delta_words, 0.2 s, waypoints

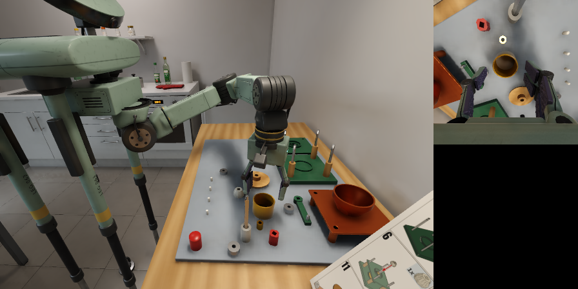R 110 337 404, 0 100 0, -90 0 44, 74. Base. Camera 429, -2 45 89, 100 4 0

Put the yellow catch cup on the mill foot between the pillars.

R right 1 down 3 B500500500
